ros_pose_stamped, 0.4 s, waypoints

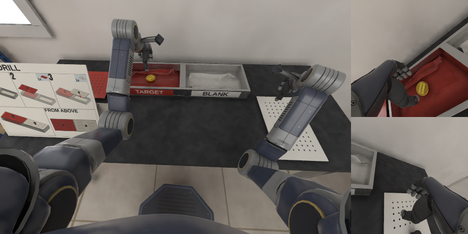R 553 -400 111, 12 -3 -99, 87 -48 12, 46, tips 15 16 124, 21 78 125, 4 77 125, -13 78 122, -27 79 109. L 676 187 124, 0 -1 -100, -100 0 0, 58, tips 15 -11 124, 21 -83 126, 4 -84 125, -13 -84 122, -27 -86 109. Base. Head 5 57. Camera 103 6 573, 53 5 -84, 9 -100 0
right_pose: {position: {x: 0.5530, y: -0.3999, z: 0.1106}, orientation: {x: 0.858, y: 0.510, z: 0.042, w: 0.043}}
right_gripper: {position: 0.0461}
right_thumb: {thumb_x: 0.0151, thumb_y: 0.0165, thumb_z: 0.1244}
right_index: {index_x: 0.0209, index_y: 0.0776, index_z: 0.1253}
right_middle: {middle_x: 0.0040, middle_y: 0.0775, middle_z: 0.1253}
right_ring: {ring_x: -0.0129, ring_y: 0.0777, ring_z: 0.1219}
right_little: {little_x: -0.0273, little_y: 0.0795, little_z: 0.1093}
left_pose: {position: {x: 0.6761, y: 0.1874, z: 0.1241}, orientation: {x: 0.706, y: -0.708, z: 0.004, w: 0.007}}
left_gripper: {position: 0.0579}
left_thumb: {thumb_x: 0.0153, thumb_y: -0.0105, thumb_z: 0.1245}
left_index: {index_x: 0.0213, index_y: -0.0832, index_z: 0.1257}
left_middle: {middle_x: 0.0038, middle_y: -0.0836, middle_z: 0.1254}
left_ring: {ring_x: -0.0127, ring_y: -0.0839, ring_z: 0.1220}
left_little: {little_x: -0.0273, little_y: -0.0856, little_z: 0.1093}
base: {forward: 0.0000, left: 0.0000, turn_left: 0.000}
head: {pan: 0.087, tilt: 1.002}

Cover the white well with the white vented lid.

right_pose: {position: {x: 0.4640, y: -0.4624, z: 0.0919}, orientation: {x: 0.927, y: 0.375, z: -0.001, w: -0.001}}
right_gripper: {position: 0.0463}
right_thumb: {thumb_x: 0.0152, thumb_y: 0.0163, thumb_z: 0.1244}
right_middle: {middle_x: 0.0041, middle_y: 0.0777, middle_z: 0.1252}
right_little: {little_x: -0.0272, little_y: 0.0796, little_z: 0.1093}
left_pose: {position: {x: 0.6762, y: 0.1873, z: 0.1240}, orientation: {x: 0.706, y: -0.708, z: 0.004, w: 0.007}}
left_gripper: {position: 0.0580}
left_thumb: {thumb_x: 0.0154, thumb_y: -0.0101, thumb_z: 0.1245}
left_index: {index_x: 0.0213, index_y: -0.0830, index_z: 0.1257}
left_middle: {middle_x: 0.0037, middle_y: -0.0842, middle_z: 0.1255}
left_ring: {ring_x: -0.0127, ring_y: -0.0836, ring_z: 0.1219}
left_little: {little_x: -0.0271, little_y: -0.0853, little_z: 0.1091}
